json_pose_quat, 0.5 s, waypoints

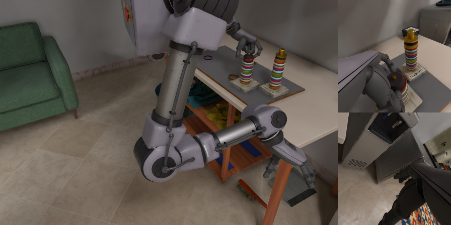R 298 -288 700, -8 -23 -97, 89 -46 3, 96, tips 15 -12 123, 26 105 124, 5 106 125, -16 106 122, -40 102 103. L 457 271 811, -4 -39 -92, -100 -1 5, 28, tips 16 -17 109, 23 -75 109, 5 -44 67, -12 -41 60, -27 -39 54. Base. Camera -166 -732 1363, 19 78 -59, 96 -26 -4
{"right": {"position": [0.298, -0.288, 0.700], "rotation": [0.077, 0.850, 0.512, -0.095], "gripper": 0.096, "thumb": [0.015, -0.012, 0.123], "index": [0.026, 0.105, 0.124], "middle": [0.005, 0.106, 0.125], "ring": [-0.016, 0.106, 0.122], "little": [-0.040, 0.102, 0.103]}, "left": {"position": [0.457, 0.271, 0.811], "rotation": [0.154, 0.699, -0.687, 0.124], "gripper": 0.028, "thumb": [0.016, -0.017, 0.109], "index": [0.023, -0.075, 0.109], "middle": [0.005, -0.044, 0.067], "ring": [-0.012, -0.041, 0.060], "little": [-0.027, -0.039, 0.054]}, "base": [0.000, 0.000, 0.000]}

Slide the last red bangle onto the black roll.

{"right": {"position": [0.299, -0.288, 0.700], "rotation": [0.078, 0.850, 0.512, -0.095]}, "left": {"position": [0.457, 0.269, 0.804], "rotation": [0.232, 0.684, -0.664, 0.192], "gripper": 0.012, "thumb": [0.016, -0.021, 0.108], "index": [0.023, -0.072, 0.109], "ring": [-0.011, -0.040, 0.060], "little": [-0.027, -0.038, 0.055]}}
